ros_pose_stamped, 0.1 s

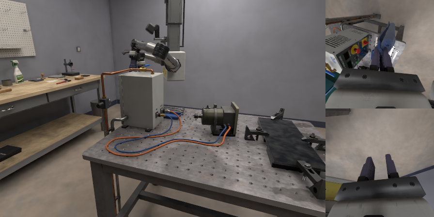R 321 -115 173, 0 0 -100, 55 -83 0, 30. L 400 322 280, 20 31 -93, -48 -79 -37, 6. Base. Camera 407 1970 443, -14 -94 -31, -99 15 0
right_pose: {position: {x: 0.3206, y: -0.1155, z: 0.1734}, orientation: {x: -0.958, y: -0.288, z: 0.000, w: 0.001}}
right_gripper: {position: 0.0302}
left_pose: {position: {x: 0.3999, y: 0.3218, z: 0.2800}, orientation: {x: -0.946, y: 0.265, z: -0.053, w: 0.181}}
left_gripper: {position: 0.0060}
base: {forward: 0.0000, left: 0.0000, turn_left: 0.000}

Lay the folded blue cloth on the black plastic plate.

right_pose: {position: {x: 0.3204, y: -0.1153, z: 0.1734}, orientation: {x: -0.958, y: -0.288, z: 0.000, w: 0.001}}
left_pose: {position: {x: 0.3997, y: 0.3219, z: 0.2801}, orientation: {x: -0.945, y: 0.266, z: -0.053, w: 0.182}}
left_gripper: {position: 0.0004}
base: {forward: -0.0064, left: 0.0037, turn_left: 0.000}
